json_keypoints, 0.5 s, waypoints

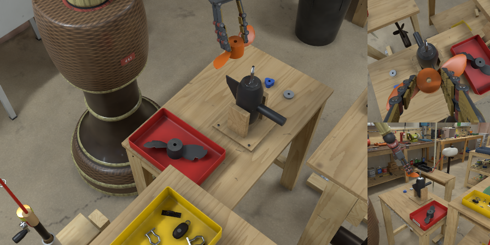R 538 170 302, 43 -11 -90, -28 -96 -1, 50. Camera 1144 -529 1162, -46 37 -81, 67 74 -4
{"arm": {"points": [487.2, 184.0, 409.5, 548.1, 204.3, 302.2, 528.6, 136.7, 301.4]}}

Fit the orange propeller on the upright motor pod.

{"arm": {"points": [516.6, 174.6, 447.5, 576.3, 194.7, 340.9, 564.3, 134.9, 340.4]}}
